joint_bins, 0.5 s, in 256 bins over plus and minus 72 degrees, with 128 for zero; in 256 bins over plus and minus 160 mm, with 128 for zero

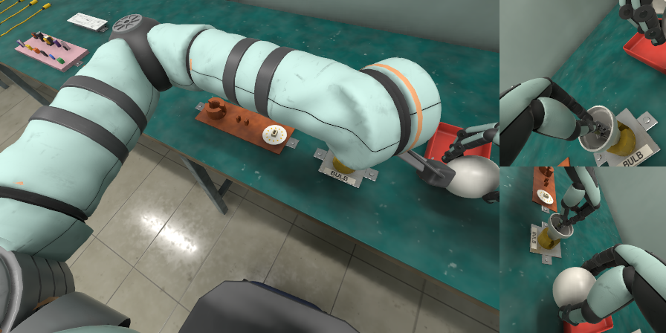R joints 109 95 -81 142 -114 59 -156, 432 -172 118, 0 0 -100, 77 63 0, 50, tips 13 10 105, 17 73 107, 3 71 105. L joints 100 34 -67 121 92 -125 138, 476 -34 92, 9 -1 -100, -99 13 -9, 0, tips 13 -35 105, 14 -46 106, 5 -38 54. Torso joints 126. Base. Camera 215 28 411, 43 26 -87, 34 -93 -11

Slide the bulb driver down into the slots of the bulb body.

128 128 128 128 128 128 128 110 128 128 128 128 128 128 128 128 128 127 128 127 128 126 128 128 0 128 128 128 128 128 128 128 128 128 128 128 128 128
